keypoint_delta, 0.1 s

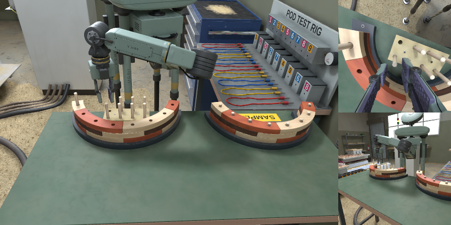R -228 530 843, 0 100 0, 92 0 40, 30. Base. Camera 636, 2 58 82, 100 -4 0

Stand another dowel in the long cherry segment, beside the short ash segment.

R500509500500500500500500500 B500500500
